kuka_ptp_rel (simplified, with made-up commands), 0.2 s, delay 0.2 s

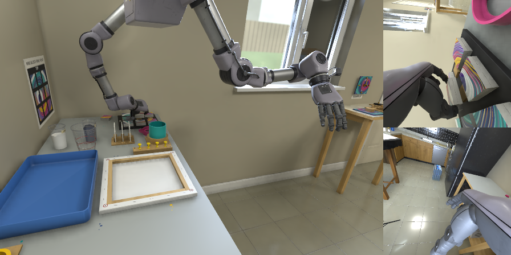R joints 29 2 67 -36 -97 119, 557 -412 251, 28 -10 -95, -47 -88 -5, 96, tips 15 -12 123, 26 105 124, 5 106 125, -16 106 122, -40 102 103. L joints -54 6 75 -110 -53 101, 3 402 58, -7 78 -62, -98 -18 -11, 34, tips 15 -13 124, 23 -80 125, 5 -45 63, -12 -43 55, -28 -41 51. Torso joints 782. Base. Camera -204 -852 474, 39 84 -37, 92 -39 6

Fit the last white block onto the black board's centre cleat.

L: PTP_REL {A1 1.19, A2 -0.07, A3 -2.21, A4 -0.85, A5 -0.27, A6 1.23}
L: GRIP(18.7)
